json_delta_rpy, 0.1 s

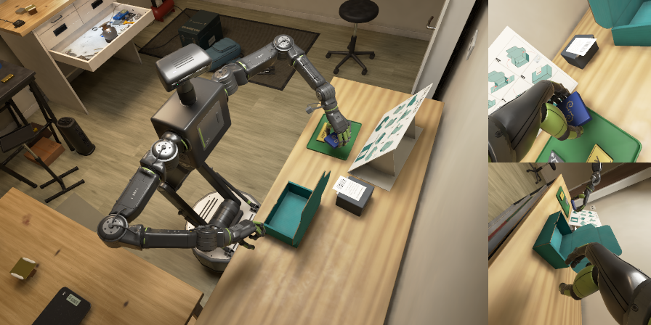R 436 -288 990, 52 10 -85, 14 97 20, 41, tips 15 19 125, 24 75 126, 6 76 125, -10 40 67, -21 40 60. L 523 311 957, 0 0 -100, -87 49 0, 65, tips 16 -8 125, 21 -88 126, 4 -88 126, -13 -87 122, -27 -90 109. Base. Camera 751 -705 2138, -36 49 -79, 87 47 -11

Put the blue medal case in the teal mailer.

{"left": {"position": {"x": -2.1, "y": -21.6, "z": 6.2}, "rotation": {"roll": 0.1, "pitch": 0.0, "yaw": 2.1}, "grip": 0.53}}
